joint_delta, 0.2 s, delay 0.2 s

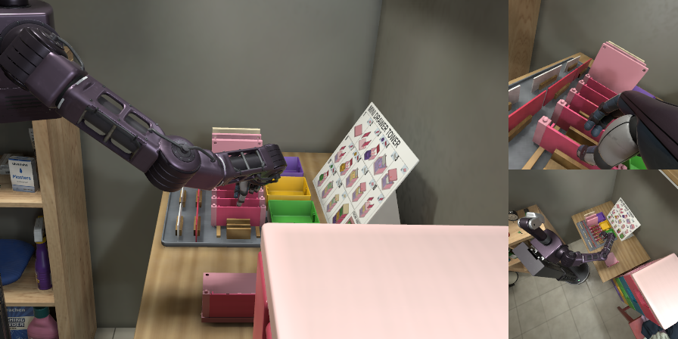R joints 47 29 -54 59 97 -66 -57, 520 -92 870, -21 18 -96, 35 93 10, 19, tips 13 24 104, 19 55 105, 6 55 105, -8 33 55, -18 33 50. Torso joints 756. Base. Camera 16 -1231 1525, 39 82 -42, 91 -41 5

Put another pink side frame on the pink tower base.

R495492502481500505482501t500500500i500500500m500500500r500500500l500500500 B500500500
